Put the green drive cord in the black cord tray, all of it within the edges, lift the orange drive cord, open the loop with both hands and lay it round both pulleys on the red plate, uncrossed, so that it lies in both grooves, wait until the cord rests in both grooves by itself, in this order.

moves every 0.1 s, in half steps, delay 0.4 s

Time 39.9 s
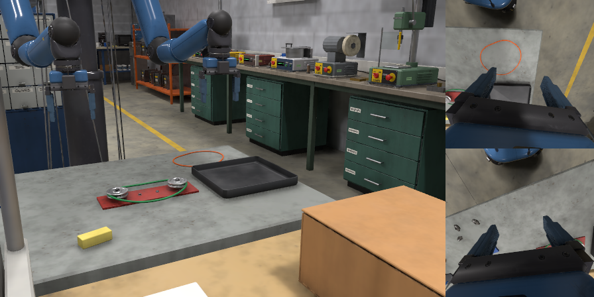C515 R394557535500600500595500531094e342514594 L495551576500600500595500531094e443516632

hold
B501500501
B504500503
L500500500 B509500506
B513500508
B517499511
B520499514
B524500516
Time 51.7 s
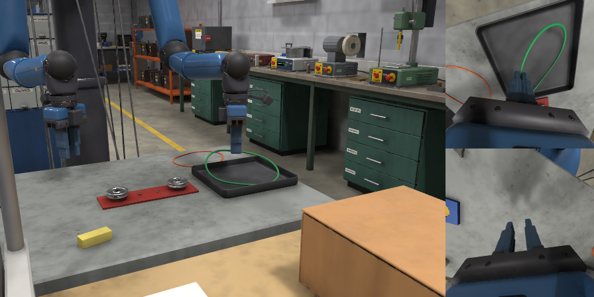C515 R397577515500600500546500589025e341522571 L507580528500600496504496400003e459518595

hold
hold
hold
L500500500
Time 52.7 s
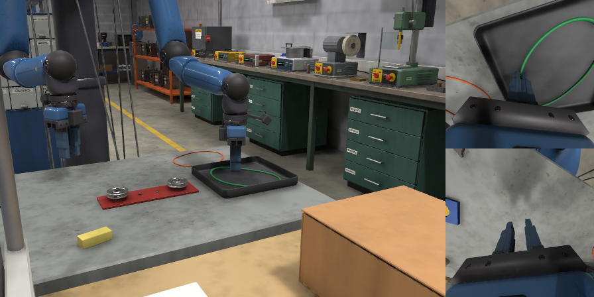C515 R398577515500600500546500589025e341522571 L506593533500600500504500400003e460518596

R504500502 L500496500
R522502510 L500476500
R545506520 L498456504
R566508528 L492444514
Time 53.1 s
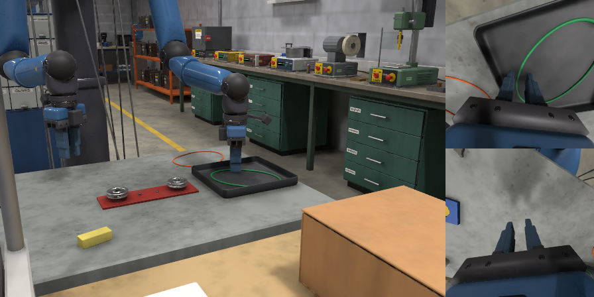C515 R398577515500600500546500589025e341522571 L506593533500600500504500400025e460518596

R580510536500498500500 L488444530
R586512539 L474466562
R586512539 L462490588
R586510539502498499500 L455500601
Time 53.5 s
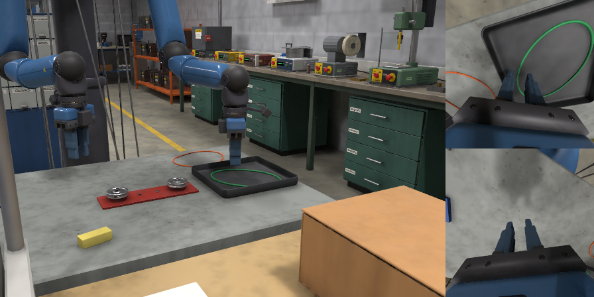C515 R404578518500600500546500589025e342522569 L506586534500600500504500400025e459518597

R587510541 L453500605
R588512538 L455500604
R588512538 L455504601503498501500
R588510538502498499500 L459516592
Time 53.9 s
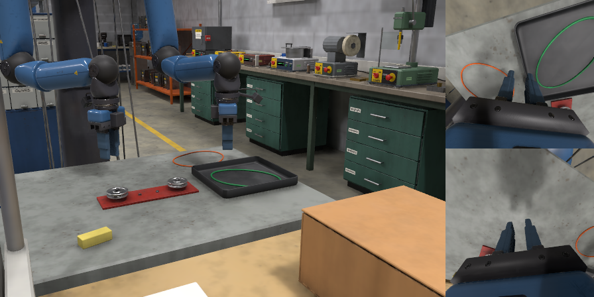C515 R423581526499600499545501589025e349523561 L500580548500600499504499400025e451522608

R588510538 L464528580
R586512539 L472530563500500500500
R583512537 L480526545
R570508531499498498500 L489518525
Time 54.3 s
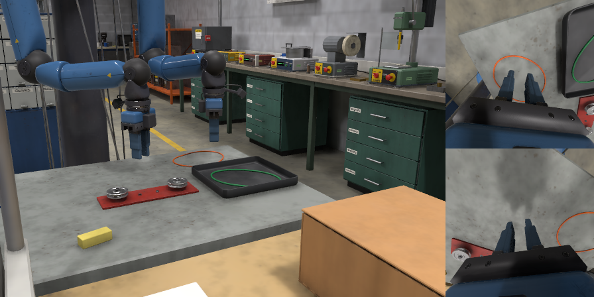C515 R445584536500600500544500590025e368522556 L488581573500600500505500400025e432523630

R553506522 L496508509
R530504512 L498502504
R513500506
R504498502
